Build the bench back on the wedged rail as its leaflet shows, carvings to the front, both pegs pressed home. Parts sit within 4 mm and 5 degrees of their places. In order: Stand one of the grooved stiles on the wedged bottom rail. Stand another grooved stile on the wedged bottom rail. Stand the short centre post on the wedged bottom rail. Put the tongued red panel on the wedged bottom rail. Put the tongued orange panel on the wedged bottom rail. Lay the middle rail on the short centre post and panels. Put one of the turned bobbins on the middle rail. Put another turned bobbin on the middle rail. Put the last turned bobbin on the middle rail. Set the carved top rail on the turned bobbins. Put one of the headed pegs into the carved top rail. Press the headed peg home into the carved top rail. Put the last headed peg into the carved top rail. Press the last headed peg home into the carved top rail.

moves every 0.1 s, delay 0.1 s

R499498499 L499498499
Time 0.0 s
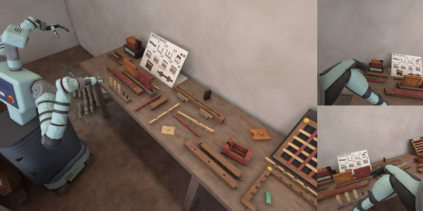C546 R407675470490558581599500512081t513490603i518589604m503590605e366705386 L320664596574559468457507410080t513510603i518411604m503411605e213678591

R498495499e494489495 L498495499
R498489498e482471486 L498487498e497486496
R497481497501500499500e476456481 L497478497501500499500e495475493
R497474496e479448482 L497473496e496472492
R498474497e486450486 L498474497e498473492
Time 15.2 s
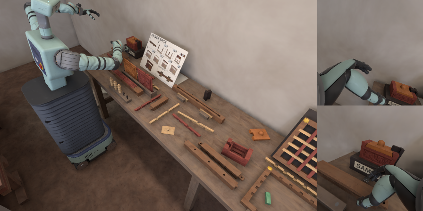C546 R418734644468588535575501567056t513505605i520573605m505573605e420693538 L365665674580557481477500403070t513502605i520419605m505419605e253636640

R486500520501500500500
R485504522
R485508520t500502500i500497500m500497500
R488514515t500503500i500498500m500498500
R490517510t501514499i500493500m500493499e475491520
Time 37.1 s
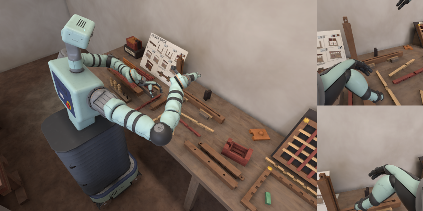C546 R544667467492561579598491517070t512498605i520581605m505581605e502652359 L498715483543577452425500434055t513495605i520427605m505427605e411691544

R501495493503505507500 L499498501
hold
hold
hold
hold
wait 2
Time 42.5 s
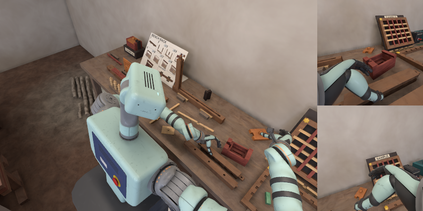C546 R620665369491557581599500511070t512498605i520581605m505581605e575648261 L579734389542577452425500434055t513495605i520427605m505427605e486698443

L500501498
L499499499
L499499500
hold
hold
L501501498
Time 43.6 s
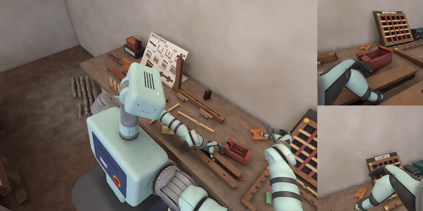C546 R620665369491557581599500511070t512498605i520581605m505581605e575648261 L583741384543577452425500434051t513494605i520429605m505429605e488701436

L504506494t500489499i500507500m500507499
L501503497t501479497i499511499m500510498
L500501499t500502500i500498500m500497500
hold
Lt499512500i501493500m500493501
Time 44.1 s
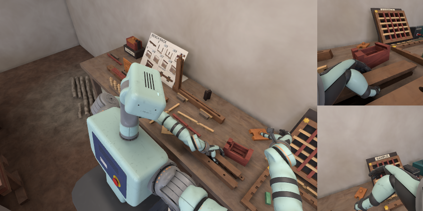C546 R620665369491557581599500511070t512498605i520581605m505581605e575648261 L585746382543577452425500434033t513482604i519436605m505436604e491702432

Lt500505500
Lt500497500i500503500m500502500
Lt500494500i500505500m500505500
Li500505500
Lt500495500i500505500m500505500
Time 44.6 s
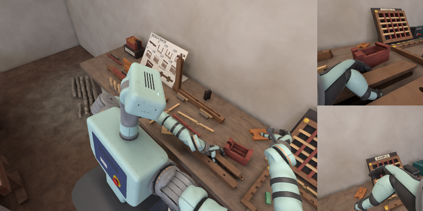C546 R620665369491557581599500511070t512498605i520581605m505581605e575648261 L586746382543577452425500434044t513489605i520433605m505432605e491702432

Lt500496500i500505500m500505500
Lt500496500i500505500m500505500
Lt500496500i500505500m500505500
Lt500500499i500501500m501500500
Lt500492498i500503499m500503498
Lt501483496i499507498m500507497
Lt501478495i499511498m499510497
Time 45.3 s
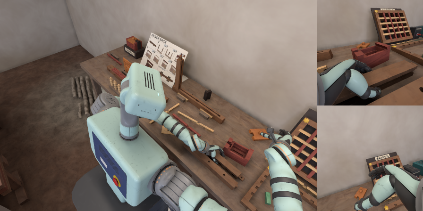C546 R620665369491557581599500511070t512498605i520581605m505581605e575648261 L586746382543577452425500434032t513484604i520439605m505438605e491702432

L498498500t501481495
L498497500t501481495i499512498m500511497
L499494500i499512497
L499490500
L498484500
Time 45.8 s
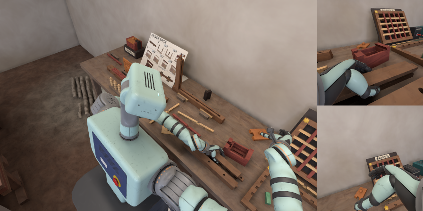C546 R620665369491557581599500511070t512498605i520581605m505581605e575648261 L585745382543577452425500434028t513480604i520440605m505439605e491702433

L498478500
L499473500e505489507
L499472500e506487507
L499478501
L499486501
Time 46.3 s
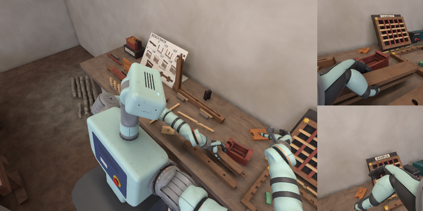C546 R620665369491557581599500511070t512498605i520581605m505581605e575648261 L585733382543577452425500434028t513480604i520440605m506439605e492698436

L498492499
hold
hold
hold
L499491503501502499500
L500482507504503499500
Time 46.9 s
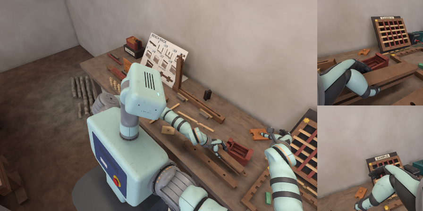C546 R620665369491557581599500511070t512498605i520581605m505581605e575648261 L585731382543577452425500434028t513480604i520440605m506439605e493697436

L501468512508505499500e507476513
L501457516511508499500e508465518
L501451517512509499500e507460518
L502448518512509499500e506458517
L502447519513509499500e505457516
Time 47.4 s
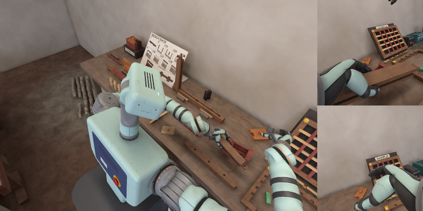C546 R620665369491557581599500511070t512498605i520581605m505581605e575648261 L586713389539583460418511444028t513480604i520440605m506440605e495683444

L502448519514510499500e502458514
L502452521514510499500e499461511
L502458522515511498500e496465510
L502471525518513498500e494473510
L503483528520514498500e493481509
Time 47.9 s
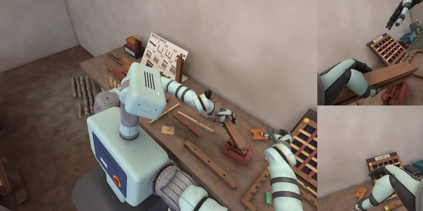C546 R620665369491557581599500511070t512498605i520581605m505581605e575648261 L588688400534591477410525466028t513481604i520440605m506440605e495661452

L504489530521514498500e492485508
L504491531521515498500
L503493531522516498500
L502493531522515498500
L502494529521514498500
